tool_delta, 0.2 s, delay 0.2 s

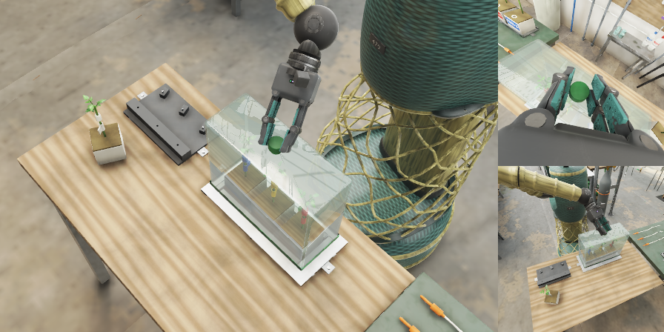R 50 933 672, -33 60 -72, -91 0 42, 33. Camera 1248, 0 84 55, 100 1 0

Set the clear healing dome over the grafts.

R485499514500500500491
